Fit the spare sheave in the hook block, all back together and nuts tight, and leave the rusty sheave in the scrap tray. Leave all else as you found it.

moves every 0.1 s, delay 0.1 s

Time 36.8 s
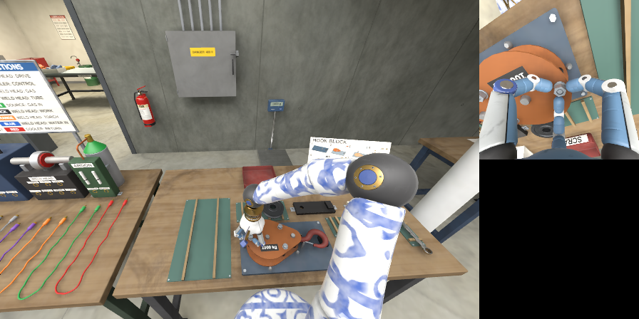C537 R514666347500600500447500585025t500480632i518510632m482510633e561549309

R500500500500560500500e480490492
R500499500500560501500
R500499500500560501500
R500500500500560500500
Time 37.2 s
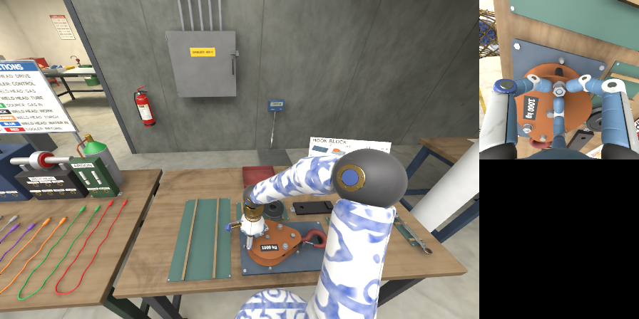C537 R514666347500600500533500594025t500480632i518510632m482510633e552545305

R499500500500559500500e485495495
R500499500500559500500
R500500500500560501500
R499500500500560500500
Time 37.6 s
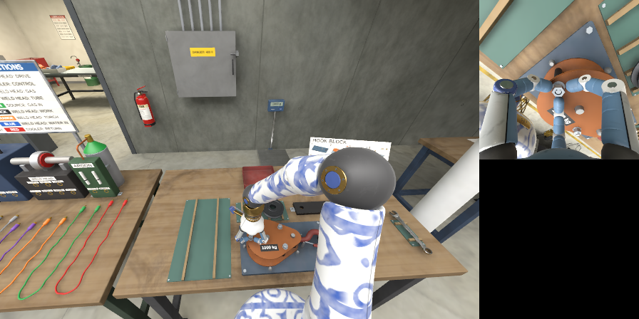C537 R514666347500600500594500534025t500480632i518510632m482510633e545543303

R500500500500560500500
R500499500500560500500e489498495
R500499499500556500500
R500500500500534500500
